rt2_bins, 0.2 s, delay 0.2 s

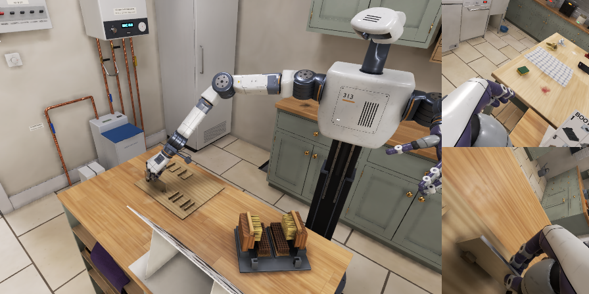R 458 -741 55, -7 -35 -93, 98 -18 0, 0, tips 15 39 124, 20 53 126, 7 53 125, -10 40 63, -21 39 57. L 506 140 494, 46 -68 -57, -76 -63 15, 96, tips 15 12 123, 21 -106 124, 4 -106 125, -13 -107 122, -28 -104 102. Base. Camera 1189 -3 867, -75 -40 -53, -49 87 3

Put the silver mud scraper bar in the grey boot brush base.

0 129 134 158 128 128 128 255 127 128 128 128 128 128 128 128 128 128 128 126 127 128 127 128 128 128 128 128 128 0 128 128 128 128 128 128 128 128 128 128 128 128 128 128 128 128 128 128
